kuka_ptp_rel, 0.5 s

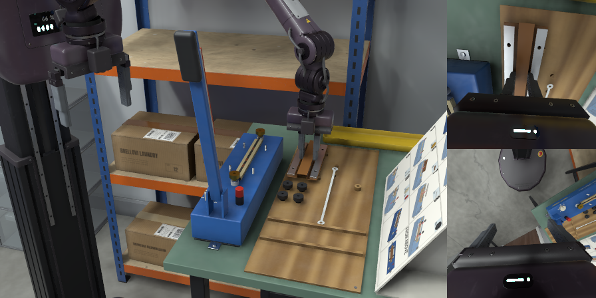R joints 151 13 -119 139 -37 31 -145, 267 -32 325, 0 0 -100, 0 100 0, 110. L joints 68 88 -111 91 -47 -2 31, 306 531 28, 0 0 -100, 88 47 0, 24. Torso joints 833. Base. Camera 1037 -448 676, -65 60 -46, 69 72 -3

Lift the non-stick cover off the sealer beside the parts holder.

L: PTP_REL {A1 -0.07, A2 -0.03, A3 -0.03, A4 -0.18, A5 0.10, A6 0.11, A7 -0.10}
L: GRIP(34.2)
